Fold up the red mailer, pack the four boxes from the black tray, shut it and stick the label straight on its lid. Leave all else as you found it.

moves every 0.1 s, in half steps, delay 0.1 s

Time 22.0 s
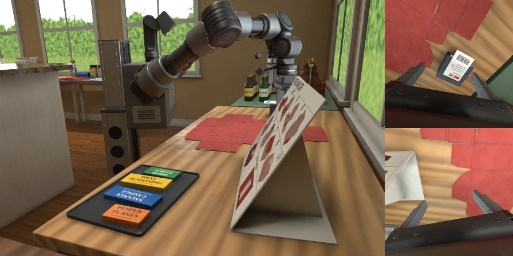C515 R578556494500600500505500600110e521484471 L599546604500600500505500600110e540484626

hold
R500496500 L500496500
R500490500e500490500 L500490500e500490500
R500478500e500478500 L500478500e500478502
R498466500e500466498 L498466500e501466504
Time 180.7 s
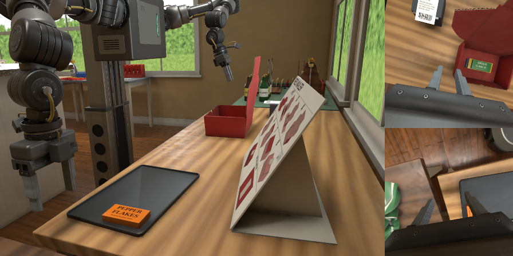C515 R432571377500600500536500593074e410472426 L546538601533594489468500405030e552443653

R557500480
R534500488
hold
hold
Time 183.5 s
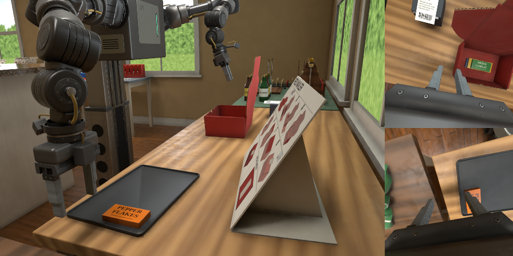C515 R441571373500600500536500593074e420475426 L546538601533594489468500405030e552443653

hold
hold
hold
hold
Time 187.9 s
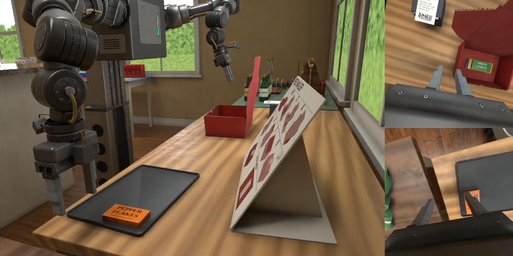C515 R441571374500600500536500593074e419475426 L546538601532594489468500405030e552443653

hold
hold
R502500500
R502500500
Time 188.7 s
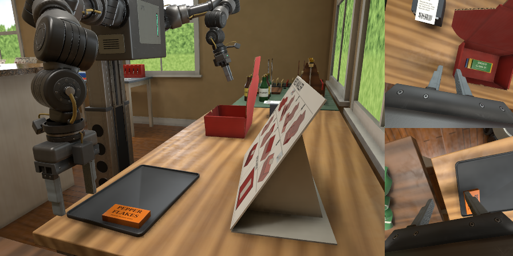C515 R442571374500600500536500593074e420476426 L546538601532594489468500405030e552443653

R555502478e597524507
R569504476e631540518
R563498477e627546529
R540498487e583536524
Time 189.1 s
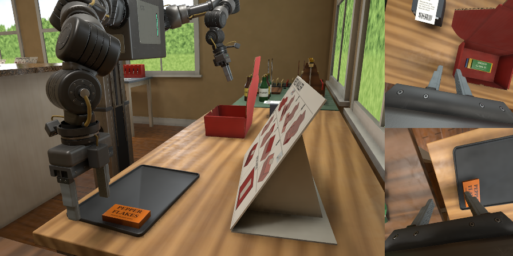C515 R453572370500600501536499593074e441483429 L546539601532594489468500405030e552443653

hold
hold
R496500499
hold
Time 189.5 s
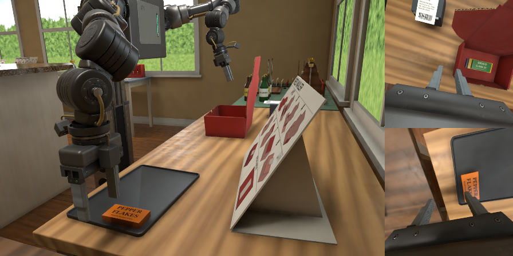C515 R454571369500600500536500593074e445484430 L546538601533594489468500405030e552443653

hold
hold
hold
hold
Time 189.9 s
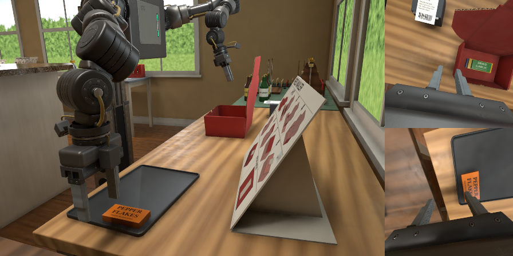C515 R455571369500600500536500593074e445484430 L546539601532594489468500405030e552443653

R498498500
R498498500
hold
hold
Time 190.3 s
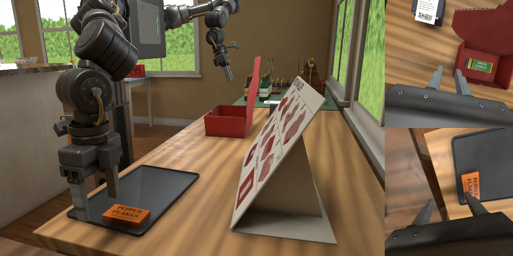C515 R454571369500600500536500593074e445484430 L546538601532594489468500405030e552443653

hold
R473502511e449480485
R451502519e395460470
R437496521
R439494523
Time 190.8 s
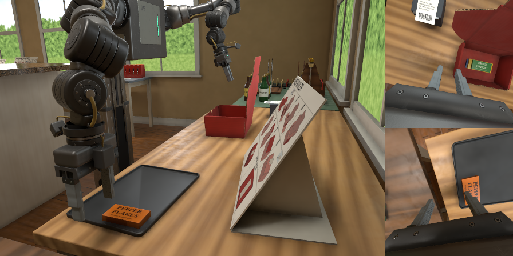C515 R448572371500600500536500593074e429478426 L547539601532594489468500405030e552443653

R456496518
R479498510500498500500
hold
R500500500
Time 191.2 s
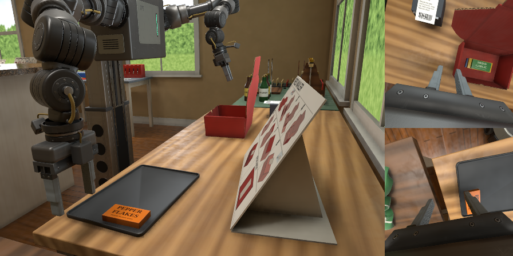C515 R441571374500600500536500593074e419476426 L546538601533594489468500405030e552443653

hold
hold
hold
R475498510
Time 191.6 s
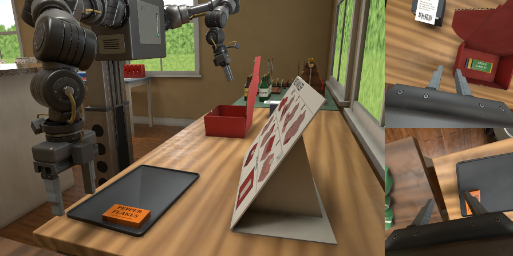C515 R441571374500600500535500594074e419476426 L546538601532594489468500405030e552443653

R451500521
R435498524
R443498522
R466498514
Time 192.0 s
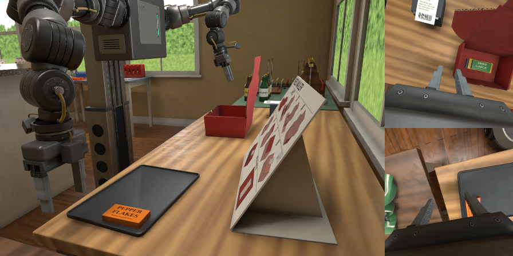C515 R432571377500600500535500594074e406471426 L546538601532594489468500405030e552443653

R489500506
hold
hold
hold
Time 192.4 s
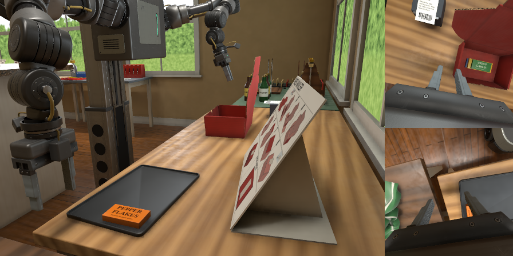C515 R429571378500600500535500594074e405471427 L547539601532594489468500405030e552443653

R525498492
R551500481500502500500
R565500478
R557502480
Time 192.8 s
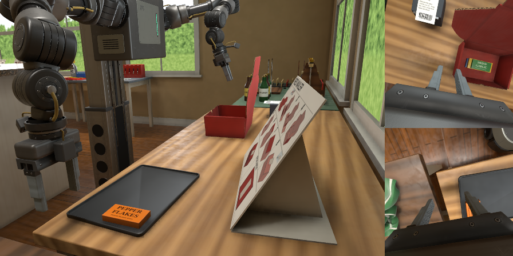C515 R435571376500600500536500593074e413474426 L546538601533594489468500405030e552443653

R532500488
R511500496
hold
hold
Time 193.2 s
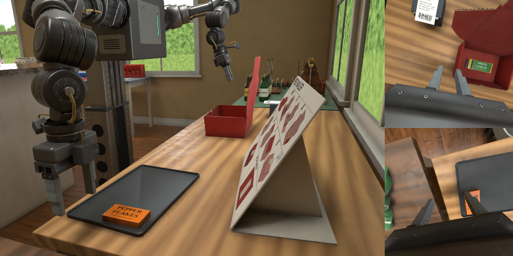C515 R441571374500600500536500593074e419476426 L546538601532594489468500405030e552443653

hold
hold
hold
R500498500
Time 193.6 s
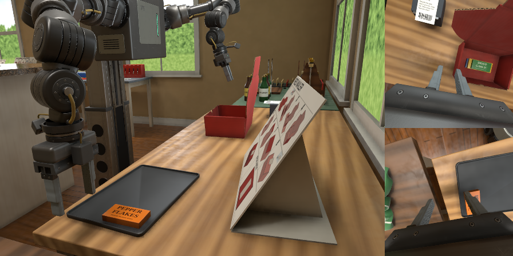C515 R441571374500600500536500593074e419476426 L546539601532594489468500405030e552443653

hold
R502500500
hold
hold
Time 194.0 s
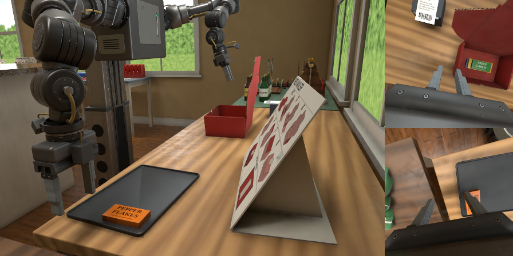C515 R441571374500600500536500593074e420476426 L546538601532594489468500405030e552443653

hold
R473498511
R449498519
R437498523
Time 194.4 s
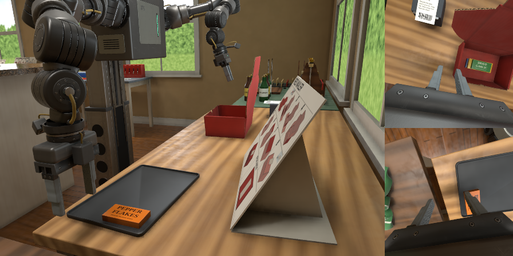C515 R439571375500600500536500593074e413474426 L547539601532594489468500405030e552443653

R447498521
R468498514
hold
hold
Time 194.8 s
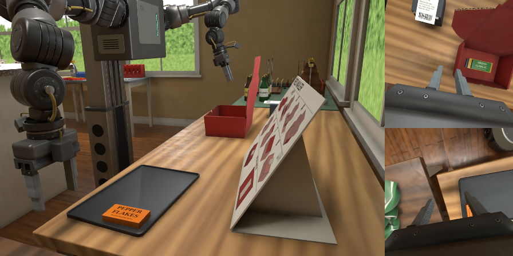C515 R430571378500600500536500593074e405471427 L546538601533594489468500405030e552443653

hold
hold
hold
hold
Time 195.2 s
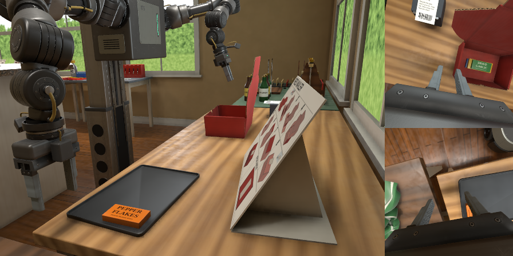C515 R430571378500600500536500593074e405471426 L546538601532594489468500405030e552443653

R498500500500498500500
hold
hold
hold
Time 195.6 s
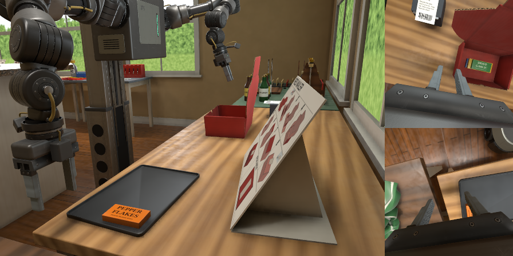C515 R430571378500600500535500594074e405471427 L546538601532594489468500405030e552443653

R527498491
R551498481
R563500477
R555500480
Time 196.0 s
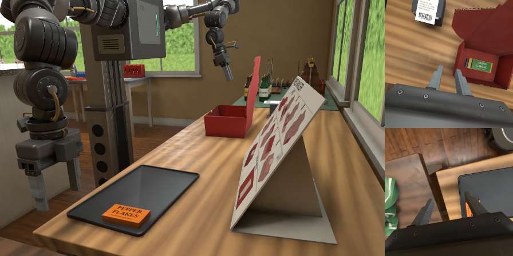C515 R434571377500600500535500594074e410473426 L546538601533594489468500405030e552443653

R534500488
hold
hold
hold
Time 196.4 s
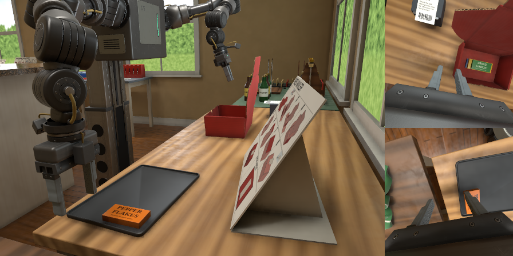C515 R442571374500600500535500594074e420477426 L546538601532594489468500405030e552443653

hold
R473500511
R447500521
R433498524
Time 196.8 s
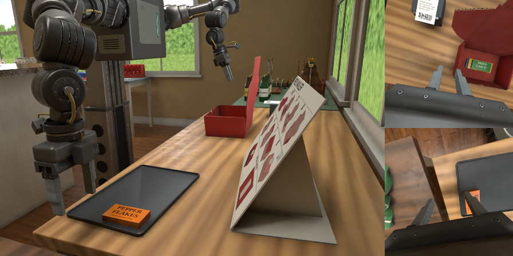C515 R439571375500600500535500594074e413475426 L547539601532594489468500405030e552443653

R443498522
R466500514
hold
hold
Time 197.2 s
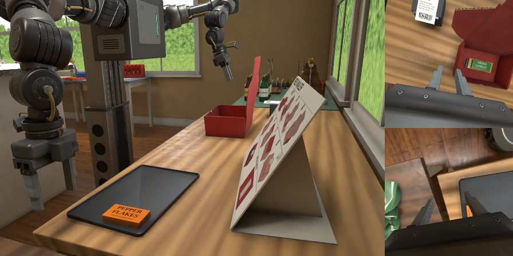C515 R429571378500600500535500594074e405471427 L546538601533594489468500405030e552443653

hold
hold
R525498492
R549498481500502500500
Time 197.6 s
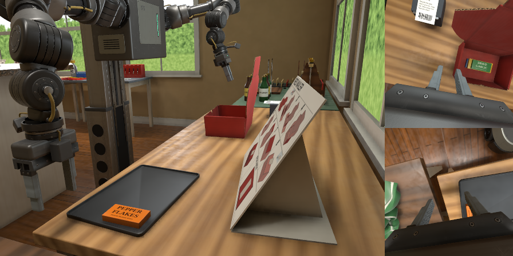C515 R429571378500600500535500594074e406472426 L546538601532594489468500405030e552443653

R565500476
R555502480
R534500488
hold
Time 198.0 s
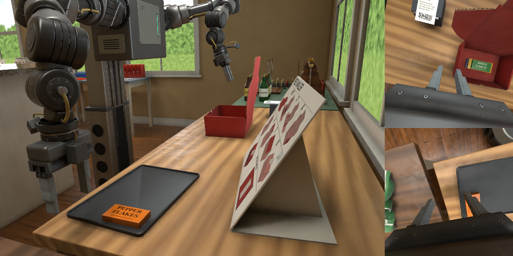C515 R440571374500600500536500593074e417476426 L547539601532594489468500405030e552443653

hold
hold
hold
R529502489
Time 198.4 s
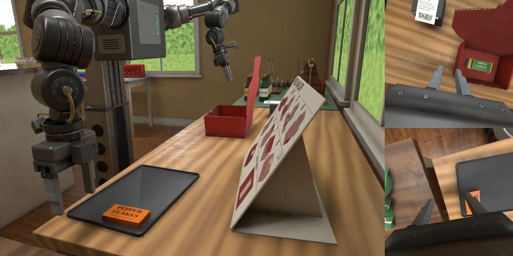C515 R441571374500600500536500593074e419477426 L546538601533594489468500405030e552443653

R555504478e609530509
R567504476e646542523
R561500477e625536527
R540496483e573522520
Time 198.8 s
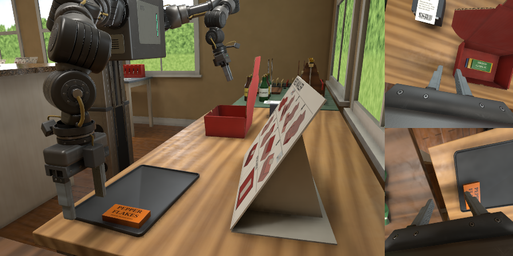C515 R450572370500600500536500593074e442484429 L546538601532594489468500405030e552443653

R517494493e526508510
hold
hold
hold
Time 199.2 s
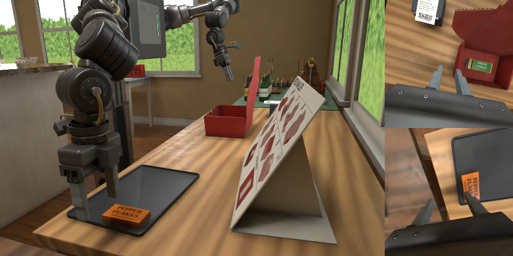C515 R454571369500600500536500593074e445484430 L546538601533594489468500405030e552443653

hold
R500500500
R500500500
hold
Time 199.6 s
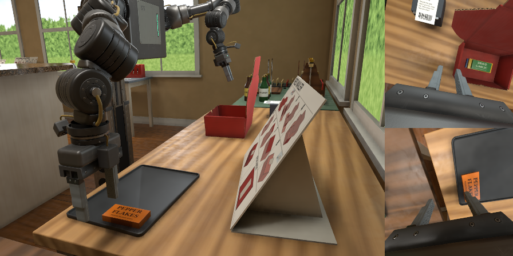C515 R454571369500600500536500593074e445485430 L546539601532594489468500405030e552443653

R502500502
hold
hold
hold
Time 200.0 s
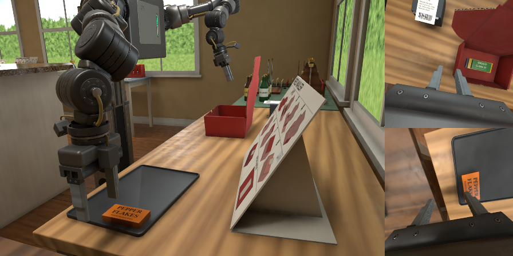C515 R454571369500600500536500593074e445485430 L546538601532594489468500405030e552443653

R475502510e453480484
R452502518e399462471
R439496521e369454470
R441494523e385466482
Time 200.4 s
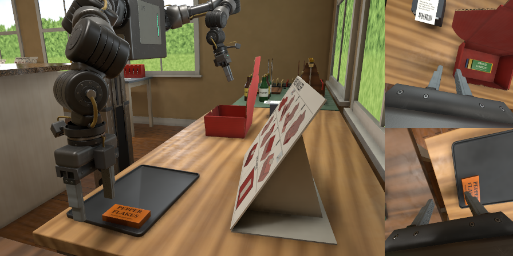C515 R449572371500600500536500593074e430479427 L547539601532594489468500405030e552443653

R453494520
R477496510
hold
hold
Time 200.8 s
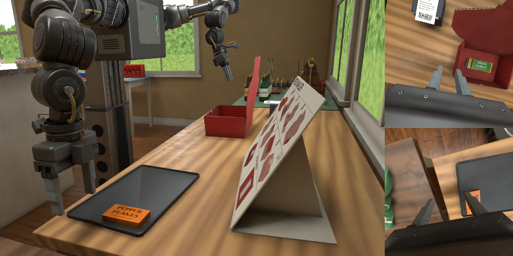C515 R441571374500600500536500593074e419476426 L546538601533594489468500405030e552443653

hold
hold
hold
R498498502
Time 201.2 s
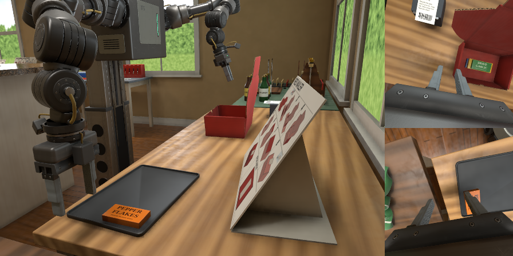C515 R441571374500600500536500593074e419476426 L546538601532594489468500405030e552443653

R496498501
hold
hold
hold
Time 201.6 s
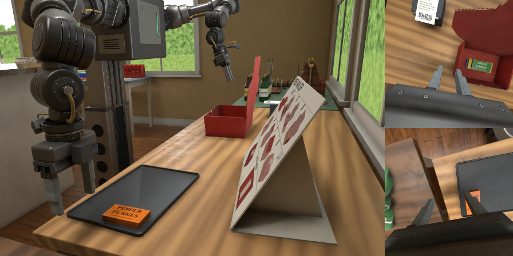C515 R441571374500600500536500593074e419476426 L546538601532594489468500405030e552443653

hold
R475500510
R453500520
R439498525500498500500
